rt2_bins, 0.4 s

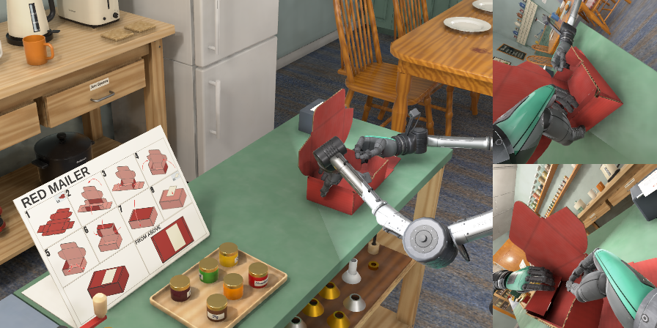R 610 -103 885, -1 100 -7, 100 1 2, 0, tips 19 39 123, 17 52 124, 6 44 70, -10 41 62, -21 40 56. L 620 75 870, 33 -7 -94, 0 100 -8, 37, tips 15 -22 124, 21 -76 126, 4 -73 125, -13 -70 121, -28 -73 109. Base. Camera 7 1441 1805, 47 -73 -50, -84 -55 1

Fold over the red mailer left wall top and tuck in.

0 128 128 128 128 128 128 255 128 129 128 129 127 128 128 128 128 127 128 128 128 128 129 128 132 127 126 120 127 210 128 122 127 128 133 127 128 132 127 128 131 128 128 131 128 128 128 128
